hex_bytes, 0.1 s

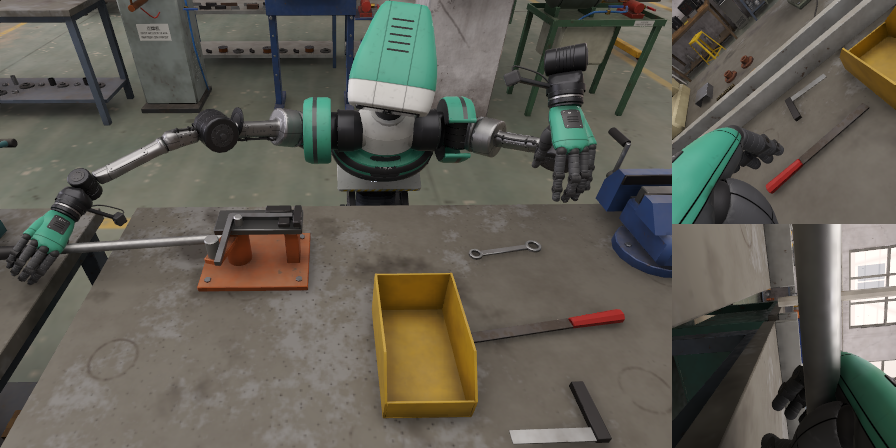R -649 663 637, -61 65 -45, 35 -29 -89, 22, tips 17 28 125, 21 65 125, 4 65 125, -12 65 122, -27 68 109. L 419 466 709, 0 100 -1, -2 1 100, 96, tips 15 12 123, 21 -106 124, 4 -106 125, -13 -107 122, -28 -104 102. Camera 707, 0 64 77, 100 0 0

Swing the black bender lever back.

800800800800800800EDE800800800800800800800800800800800800800800800800800800800800800000800800800800800800800800800800800800800800800
